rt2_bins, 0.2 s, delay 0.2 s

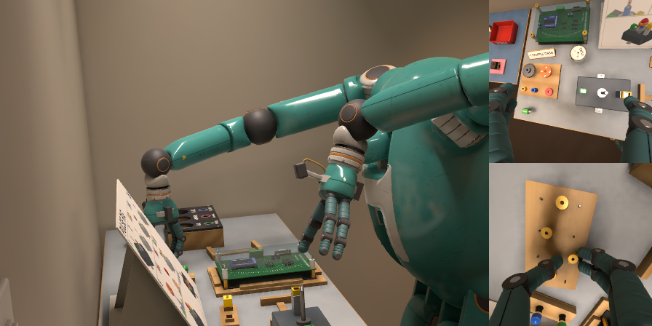R 610 -201 29, 0 0 -100, -88 -47 0, 20, tips 0 -19 145, 12 18 147, -12 18 147. L 377 424 202, 43 23 -87, 5 -97 -23, 126, tips 0 84 140, 12 -83 141, -12 -83 141. Base. Camera 673 1689 600, -14 -97 -18, -99 16 -7

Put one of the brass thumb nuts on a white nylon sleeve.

0 128 128 128 128 128 128 231 128 131 128 128 124 128 128 124 128 128 128 128 128 128 128 0 128 128 128 128 128 128 128 128 128 128 128 128
